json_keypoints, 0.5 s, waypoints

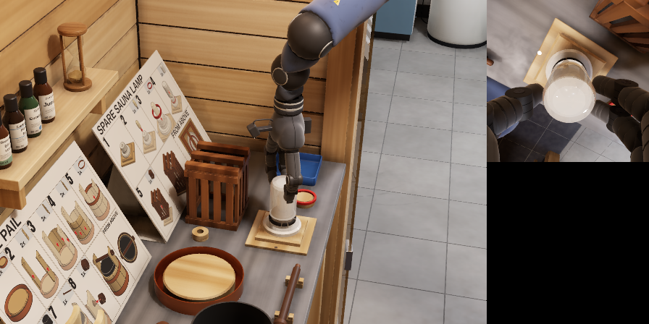R 761 -154 131, 0 1 -100, 64 -77 -1, 51, tips 0 -37 177, 15 36 178, -15 36 178. Base. Camera 220 1205 1062, 36 -78 -52, -90 -43 2
{"arm": {"points": [761.0, -155.2, 251.4, 738.3, -126.7, 131.7, 783.3, -181.3, 131.1], "thumb": [0.0, -37.4, 177.0], "index": [15.2, 35.7, 177.9], "middle": [-15.2, 36.0, 178.2]}, "base": [0.0, 0.0, 0.000]}

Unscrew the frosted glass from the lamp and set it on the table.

{"arm": {"points": [760.9, -154.3, 251.7, 755.2, -111.8, 132.0, 765.4, -195.2, 131.4], "thumb": [0.0, -43.8, 177.0], "index": [15.2, 42.4, 177.9], "middle": [-15.2, 43.1, 178.2]}}
